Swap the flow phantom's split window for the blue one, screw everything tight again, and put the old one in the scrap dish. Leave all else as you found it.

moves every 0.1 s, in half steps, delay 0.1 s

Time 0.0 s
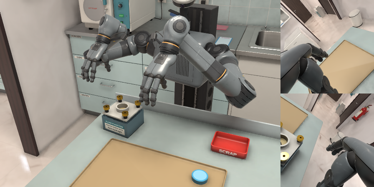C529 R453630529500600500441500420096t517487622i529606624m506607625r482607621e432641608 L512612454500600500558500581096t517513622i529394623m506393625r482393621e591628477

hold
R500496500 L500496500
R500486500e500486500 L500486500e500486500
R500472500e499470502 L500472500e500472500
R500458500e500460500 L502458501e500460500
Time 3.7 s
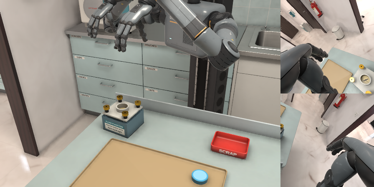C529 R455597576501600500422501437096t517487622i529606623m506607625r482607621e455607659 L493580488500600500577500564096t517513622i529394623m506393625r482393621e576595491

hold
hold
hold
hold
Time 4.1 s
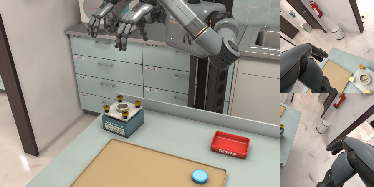C529 R455597577500600500422500438096t517487622i529606623m506607625r482607621e455607659 L493579489500600500577500563096t517513622i529394623m506393625r482393621e576595491

R485498522e505486541 L501520509500506500500e517504494
R468498543e512472578 L499546514502514501500e540508492
R466500549e519470583 L497572523502520501500e560512489
R471500540e519476566 L496590526500526500500e558528495
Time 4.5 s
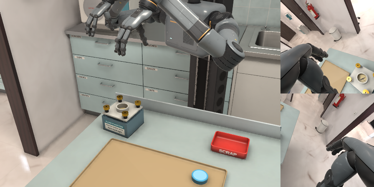C529 R451596583500600500422500438096t517487622i529606623m506607625r482607621e456604667 L493586491500600500581500558096t517513622i529394623m506393625r482393621e580596490

R483498521499500502500e513486537 L495604528500530500500e547548501
Re504496512 L495612528502532501500
L493614527502532501500
L495612530502530501500e529568518
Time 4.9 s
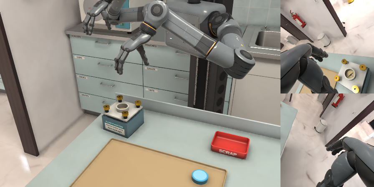C529 R448596586500600500422500438096t517487622i529606623m506607625r482607621e459601676 L491612498500600500594500535096t517513622i529394623m506393625r482393621e592608491

R500500500 L495602530499528502500
L495592528499526502500
L496578522500522500500
R500500500 L495566517500518500500
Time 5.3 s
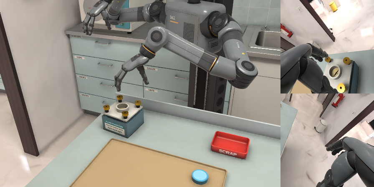C529 R448596586500600500422500438096t517487622i529606623m506607625r482607621e459601676 L490631503500600500598500518096t517513622i529394623m506393625r482393621e596617494

L497550512500514500500
L499536508502508501500
L500520506502504501500
hold
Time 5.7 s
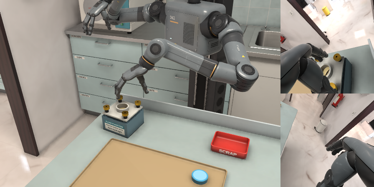C529 R448597586500600500422500438096t517487622i529606623m506607625r482607621e459601676 L490641506500600500600500509096t517513622i529394623m506393625r482393621e598621496

L500500500
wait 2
Lt517491502i501493497m500497500
Lt548462497i502482491m500484497r499493497
Lt560431480i503470480m500468489r498480491
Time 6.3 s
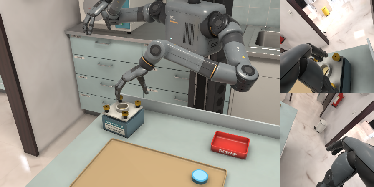C529 R448596586500600500422500438096t517487622i529606623m506607625r482607621e459601676 L490641506500600500600500509096t526509623i529391622m506391625r482393621e599621496

Lt540411460i503471477m500467485r497474486
Lt499416454i502481483m500471481r497473482
Lt479445468i501493493r498485489
Lt484478488i500497497m500494494r499490491
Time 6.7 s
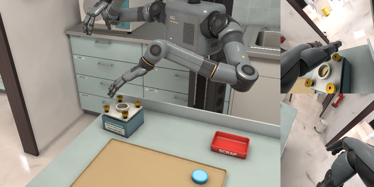C529 R448596586500600500422500438096t517487622i529606623m506607625r482607621e459601676 L490641506500600500600500509039t576412581i533360600m506353607r479363605e599621496

Lt492497501i500503503m500506505r500497497
Lt495508511i498513511m500549522r502524515
Lt487514516i498518515m500596502r507578514
Lt478518515i497522516m500598462r509601476
